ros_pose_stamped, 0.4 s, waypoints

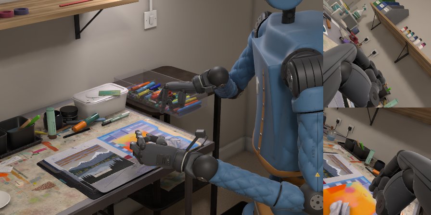R 460 -124 868, 50 12 -86, 85 -25 46, 0, tips 23 44 81, 23 47 124, 6 44 75, -13 40 67. L 533 189 922, 50 -86 12, -86 -51 -6, 0, tips 24 -44 81, 24 -47 124, 6 -44 75, -13 -40 66. Camera 474 1554 1590, 0 -92 -39, -100 1 -1
right_pose: {position: {x: 0.4595, y: -0.1239, z: 0.8683}, orientation: {x: 0.753, y: 0.602, z: 0.242, w: 0.111}}
right_gripper: {position: 0.0000}
right_thumb: {thumb_x: 0.0231, thumb_y: 0.0438, thumb_z: 0.0807}
right_index: {index_x: 0.0235, index_y: 0.0474, index_z: 0.1239}
right_middle: {middle_x: 0.0056, middle_y: 0.0436, middle_z: 0.0749}
right_ring: {ring_x: -0.0131, ring_y: 0.0403, ring_z: 0.0667}
left_pose: {position: {x: 0.5333, y: 0.1886, z: 0.9217}, orientation: {x: 0.566, y: -0.347, z: 0.659, w: 0.354}}
left_gripper: {position: 0.0000}
left_thumb: {thumb_x: 0.0239, thumb_y: -0.0439, thumb_z: 0.0806}
left_index: {index_x: 0.0235, index_y: -0.0475, index_z: 0.1239}
left_middle: {middle_x: 0.0056, middle_y: -0.0439, middle_z: 0.0748}
left_ring: {ring_x: -0.0131, ring_y: -0.0401, ring_z: 0.0664}

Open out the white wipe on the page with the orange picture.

right_pose: {position: {x: 0.4562, y: -0.1222, z: 0.8651}, orientation: {x: 0.761, y: 0.595, z: 0.240, w: 0.096}}
right_thumb: {thumb_x: 0.0236, thumb_y: 0.0438, thumb_z: 0.0807}
right_index: {index_x: 0.0234, index_y: 0.0468, index_z: 0.1237}
right_middle: {middle_x: 0.0056, middle_y: 0.0435, middle_z: 0.0754}
right_ring: {ring_x: -0.0130, ring_y: 0.0403, ring_z: 0.0666}
left_pose: {position: {x: 0.5332, y: 0.1886, z: 0.9213}, orientation: {x: 0.565, y: -0.348, z: 0.659, w: 0.353}}
left_thumb: {thumb_x: 0.0241, thumb_y: -0.0436, thumb_z: 0.0800}
left_index: {index_x: 0.0234, index_y: -0.0472, index_z: 0.1242}
left_middle: {middle_x: 0.0056, middle_y: -0.0438, middle_z: 0.0751}
left_ring: {ring_x: -0.0130, ring_y: -0.0399, ring_z: 0.0671}
